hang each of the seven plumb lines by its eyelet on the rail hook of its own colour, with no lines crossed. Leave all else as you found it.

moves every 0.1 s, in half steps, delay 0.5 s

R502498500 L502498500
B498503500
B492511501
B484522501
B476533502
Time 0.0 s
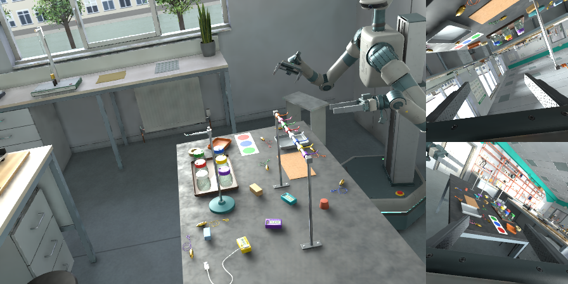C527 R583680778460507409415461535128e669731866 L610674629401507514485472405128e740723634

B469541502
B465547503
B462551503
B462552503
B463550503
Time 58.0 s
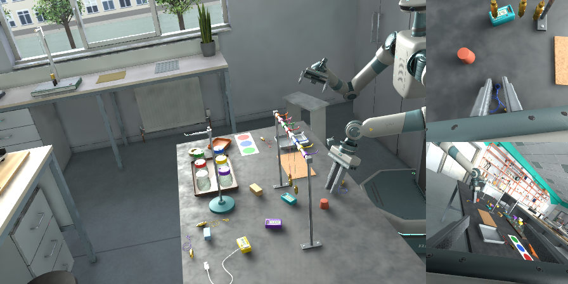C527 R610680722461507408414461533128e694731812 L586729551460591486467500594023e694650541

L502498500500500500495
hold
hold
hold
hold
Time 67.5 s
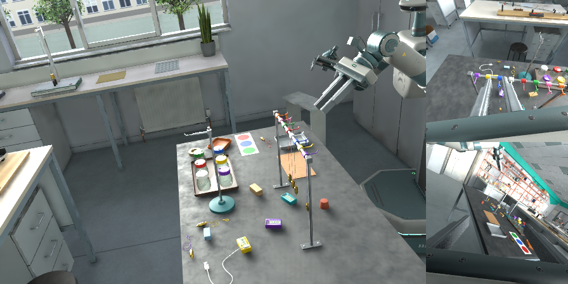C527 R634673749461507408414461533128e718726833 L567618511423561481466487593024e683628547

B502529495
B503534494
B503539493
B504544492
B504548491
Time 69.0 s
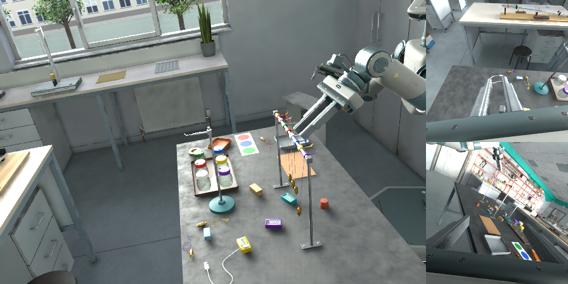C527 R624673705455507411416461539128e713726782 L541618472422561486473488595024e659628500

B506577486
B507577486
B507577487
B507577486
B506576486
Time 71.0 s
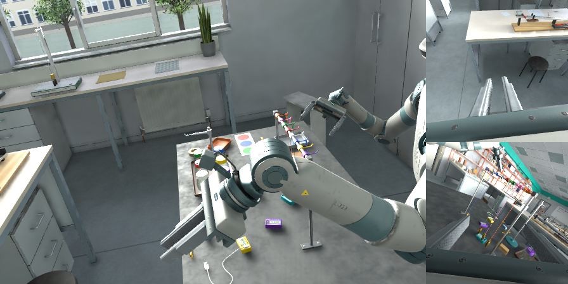C527 R582673587440507421425461553128e684726647 L457618373421561500491487599024e579628379

B502520496
B501515497
B501510498
hold
hold
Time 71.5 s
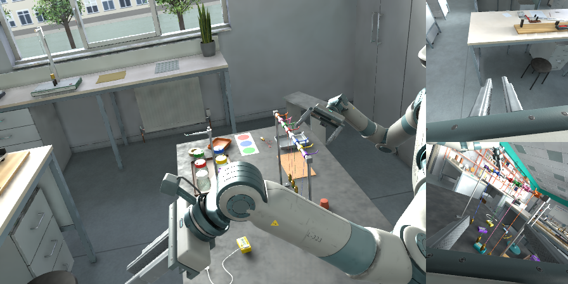C527 R574673571438507422426461555128e678726629 L444618361421561502493487599024e566628364

hold
hold
hold
hold
hold
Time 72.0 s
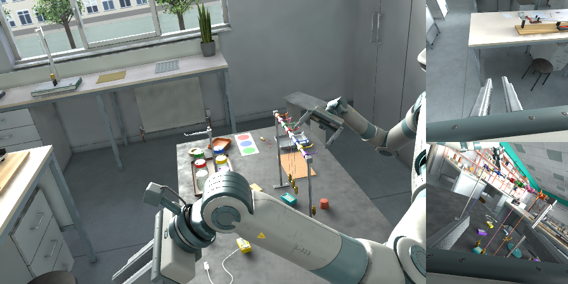C527 R571673566437507423427461556128e676726622 L440618357421561503494487599024e561628359

hold
hold
L500504512498504498500
L494516527497508495500
L486534552493514493500
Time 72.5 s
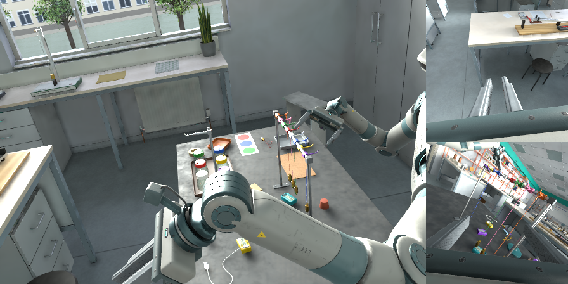C527 R571673566437507423427461556128e675726623 L440618357421561503494487599024e561628359

L478550576490518488500
L470566601488520488500
L466578618488522486500
L464586628488524488500
L466588630490524488500
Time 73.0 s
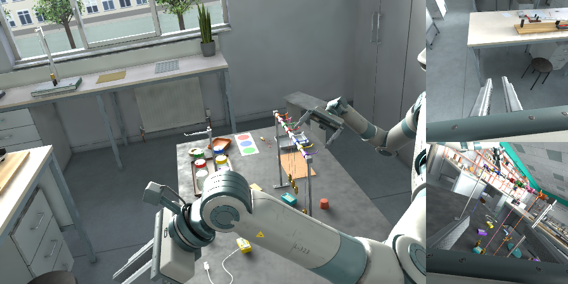C527 R571673566437507423427461556128e676726623 L439619358422562504496488599024e561628359

L467590633490524488500e457506542
L469590633490524488500
L475590634490524488500
L481590635492524489500
L491588636492526489500
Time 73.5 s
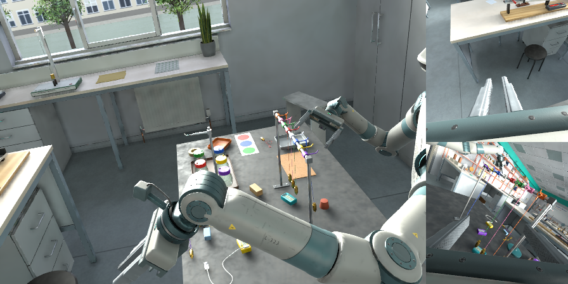C527 R571673567437507423427461556128e676726623 L433633378428569509508496600024e555629364

L501588636494526489500
L511588637494526489500e463516545
L519588641494526489500e467512545
L521588639493526491500
L523588641493526491500
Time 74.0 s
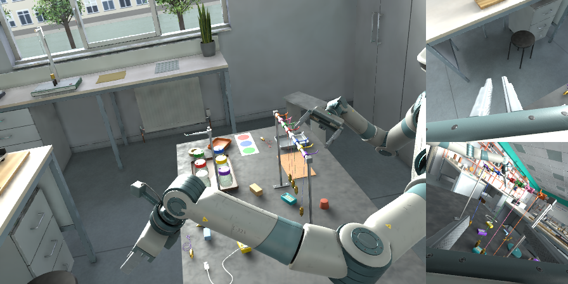C527 R571673567437507423427461556128e675726623 L427652404436575515525502597024e547631373

L523588639493526491500
L523588641493526491500
L523588639495526491500
L523588639495528491500e458524578
L523588639495528491500
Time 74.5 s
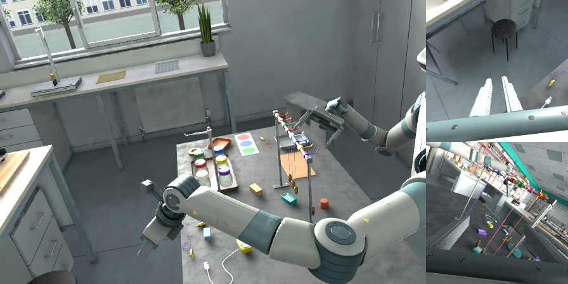C527 R571673566437507423427461556128e675726623 L428670432445581521542504591024e540634381

L523588639497528491500
L523588639497528491500
L523588639497528491500
L521588639497528493500e467542608
L523588637499526494500e470542613
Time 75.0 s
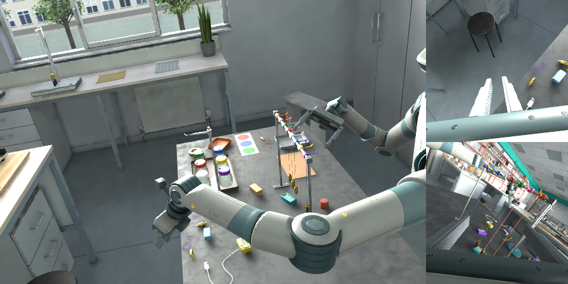C527 R571673567437507423427461556128e675726623 L432689460455585527558505581024e532639394

L521580625499526494500
L519570610499526494500
L515552583501524496500
L513536561500518498500
L509520534
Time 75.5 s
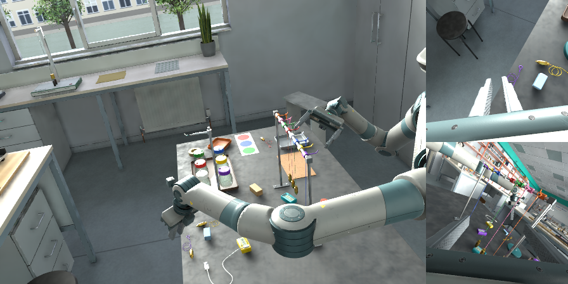C527 R571673567437507423427461556128e675726623 L436707488466588532573503568024e525646412

L507508517500506500500
hold
hold
hold
hold
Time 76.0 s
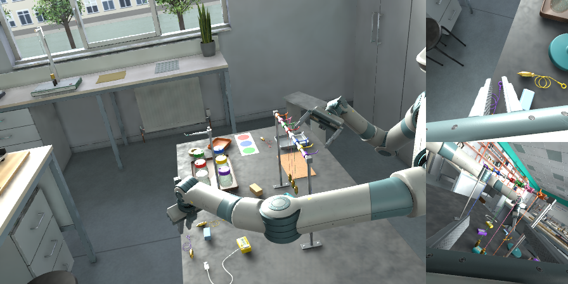C527 R571673567437507423427461556128e675726623 L439721510476590537584500555024e522654431

hold
hold
L501498496
hold
hold
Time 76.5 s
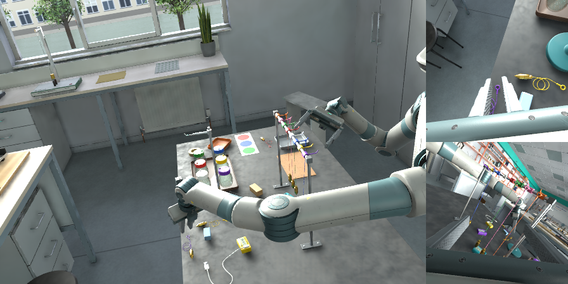C527 R572673567437507423427461556128e675726623 L440722512477590537585500552024e522655433

hold
hold
hold
hold
hold
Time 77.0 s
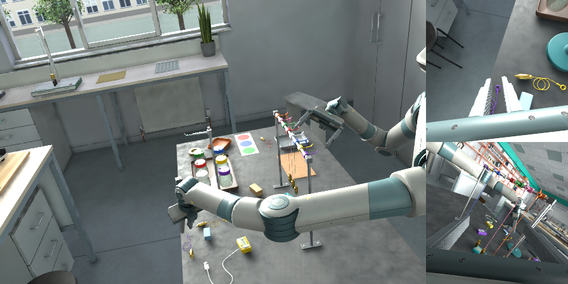C527 R572673567437507423427461556128e675726623 L440722512477590537585500552024e522655433

L503512496
L503528496
L503536496
L502532498
L502522498
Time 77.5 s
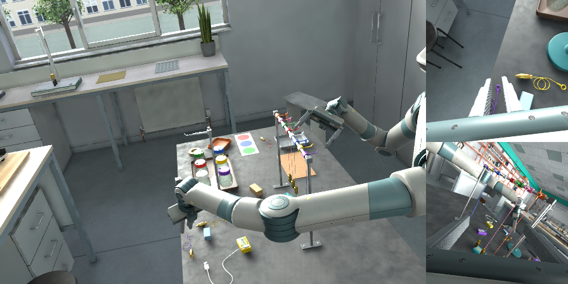C527 R572673567437507423427461556128e675726623 L440722512477590537585500552024e522655433

L502512498
hold
hold
hold
hold
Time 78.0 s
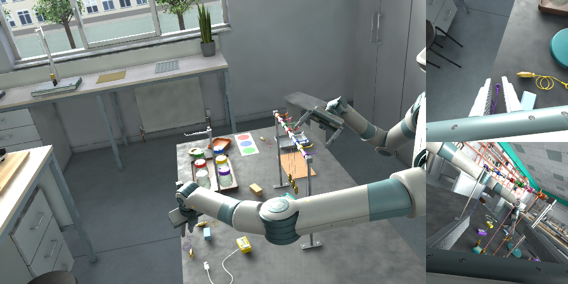C527 R571673567437507423427461556128e675726623 L440727511477590537585500552024e522658433

L502498498500500500494
hold
L502498498500500500494
hold
L502498498500500500495
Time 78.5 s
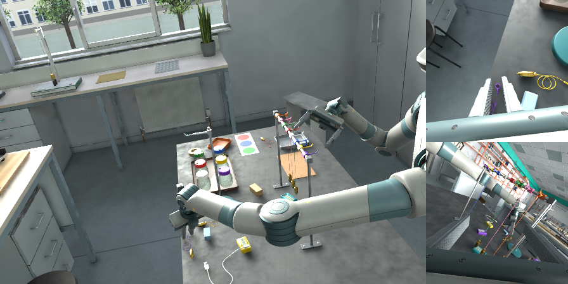C527 R572673567437507423427461556128e675726623 L440729511477590537585500552024e522659433

hold
hold
hold
hold
L502484500
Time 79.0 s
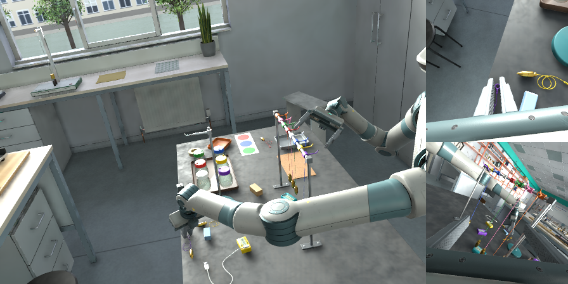C527 R572673567437507423427461556128e675726623 L440729511477590537585500552013e522659433

L503464496
L504428486e498460488
L507396469500498500500e501446468
Re500498498 L510368447500494500500e504428450
L513350429498490500500e507420438
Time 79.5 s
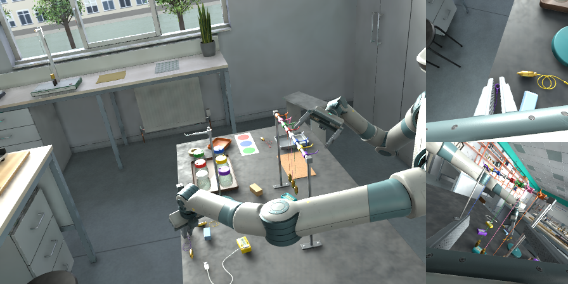C527 R572673567437507423427461556128e675726623 L440729511477590537585500552013e522659433

L513340417496482499500e512416437
L511336413494476499500e517412444
L510334423494470499500e516414462
L505334438494468499500e514410488
L502338460494466499500
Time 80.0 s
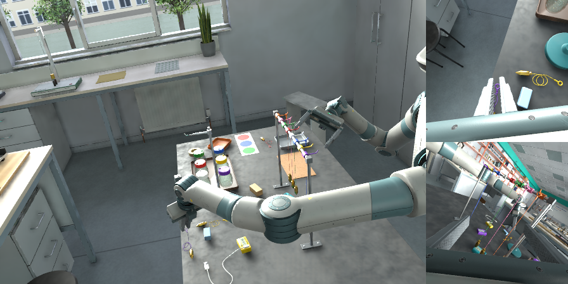C527 R571673567437507423427461556128e676726623 L440715507476590537584501554013e522651428

L499344478494466501500
L500348490493466503500
L497354493495466503500
L499366494495466505500e514422555
L501382492495468505500
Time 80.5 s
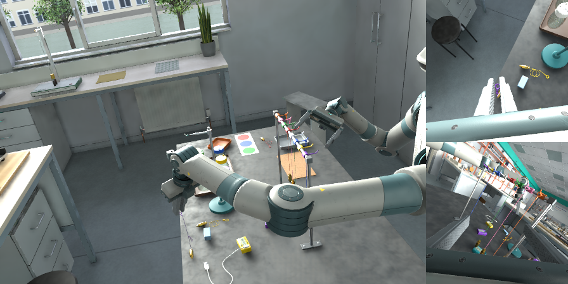C527 R572673567437507423427461556128e676726623 L442683492470591530575502567013e525633416

L512396490495468505500
L526408486497468506500
L545426481497466508500
L562442477497466508500
L581462472499468508500e522470449
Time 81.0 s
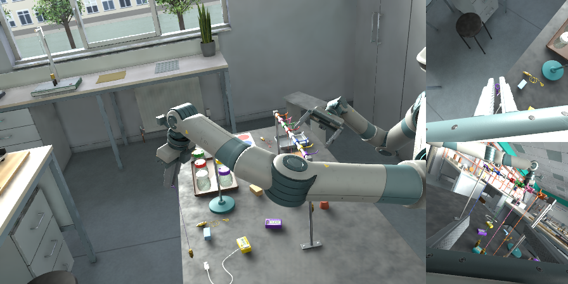C527 R571673567437507423427461556128e676726623 L441653489464591519557505582013e528617423

L598476469499468508500e526474435
L619488464499468506500
L636492460499468506500
L646496456499468506500
L652496457501468508500e532484434
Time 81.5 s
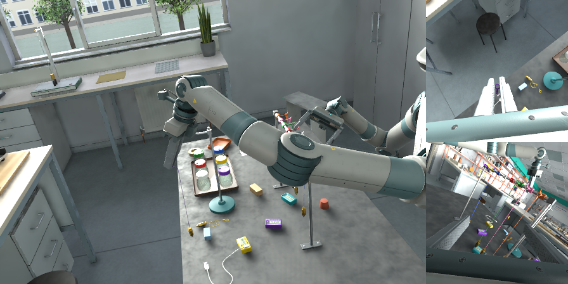C527 R571673567437507423427461556128e676726623 L446635486456590507536510593013e531606424

L657496455501468508500e539472441
L656496457500470510500e557442448
L657496455500470510500e570424456
L659498456500470510500e576416465
L660498458501468508500e575418475
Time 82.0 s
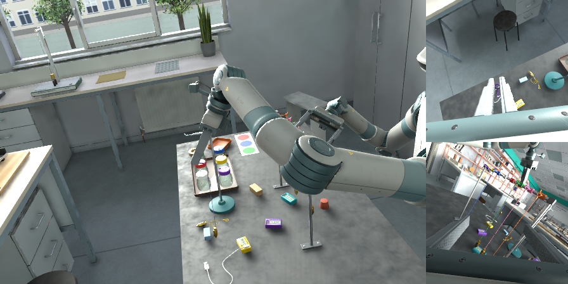C527 R572673567437507423427461556128e676726623 L469632479450586496514512598013e537602408

L660498460500468510500e577418488
L659496466500468510500e571422501
L660496470502470512500e567424514
L659496478502470512500e562424528
L658496484502470512500e566418545
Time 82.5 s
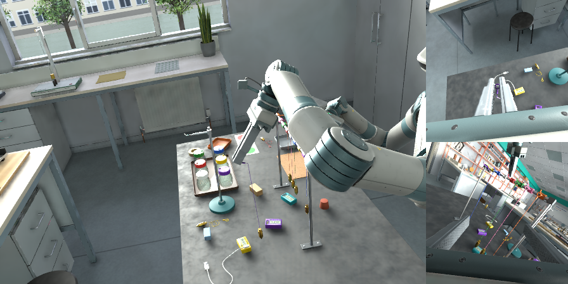C527 R572673567437507423427461556128e676726623 L500631470444581486491511599013e549591397

L654496495502470514500e573412564
L647496506502470514500e581408579
L628496522502472516500e580410597
L606496537503472517500e576418611
L577498552503472517500e566430625
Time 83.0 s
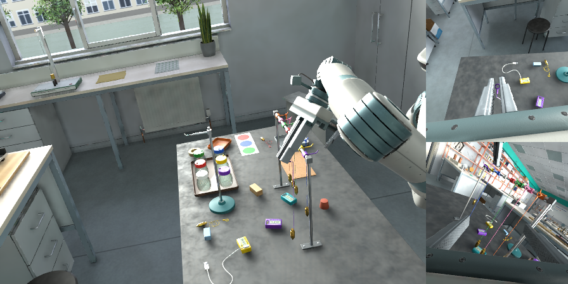C527 R572673567437507423427461556128e676726623 L531631463440576475470507595013e564575396

L553500565503472517500
L528506571505474517500
L507512572505476519500
L490520567505480519500
L478526561504484515500
